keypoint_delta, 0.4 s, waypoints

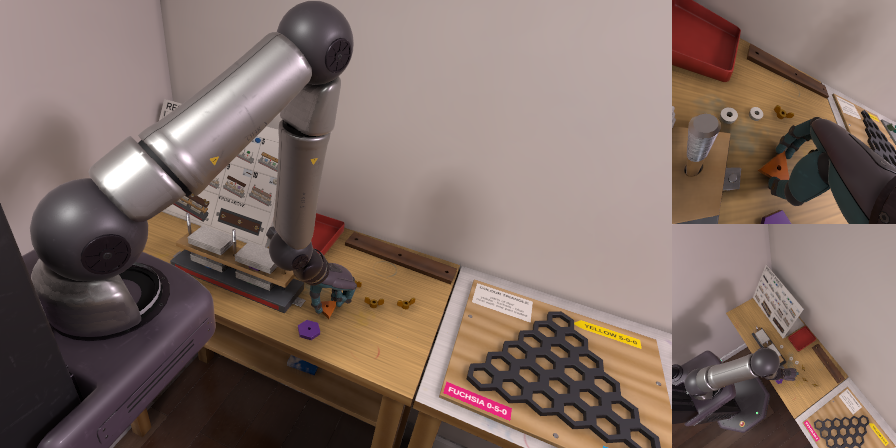R 40 681 698, 0 100 0, 79 0 61, 33, tips 15 21 124, 24 69 125, 6 69 125, -10 41 59, -21 40 54. Base. Camera 700, 5 56 83, 100 -8 0

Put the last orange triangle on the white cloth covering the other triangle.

R499474500513500509489501491t500507499i499497499m500497499r499502498l500501499 B500500500
